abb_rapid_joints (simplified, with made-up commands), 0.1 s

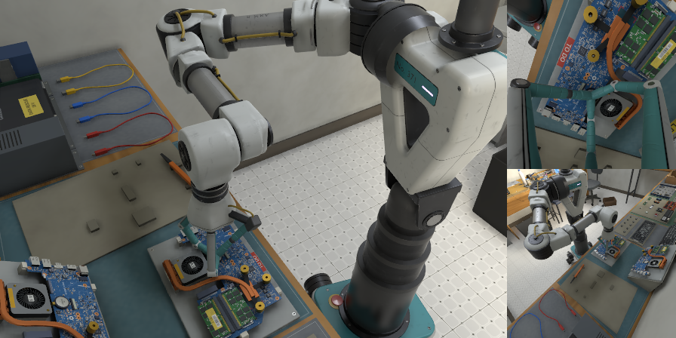R joints 87 29 -93 130 78 -89 87, 431 10 1, 2 2 -100, 97 25 2, 0, tips 0 -4 162, 4 2 163, -5 2 162. Torso joints 268. Base. Camera 492 487 694, -20 -71 -68, -96 28 0
MoveAbsJ [87.5,28.8,-93.0,130.0,78.5,-88.8,87.1], v10, fine, tool0;
g_MoveTo 0.0;
Set_thumb [0.0,-3.8,161.8];
Set_index [4.4,1.9,162.7];
Set_middle [-4.9,1.7,162.5];
Set_torso [268.0];
Set_base [0.0,0.0,0.0];

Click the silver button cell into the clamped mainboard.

MoveAbsJ [89.6,28.9,-90.6,130.8,82.1,-90.3,87.5], v100, fine, tool0;
g_MoveTo 40.5;
Set_thumb [0.0,-38.8,196.8];
Set_index [31.4,18.9,195.7];
Set_middle [-31.9,18.7,195.5];
Set_torso [267.2];
Set_base [0.2,0.1,0.0];
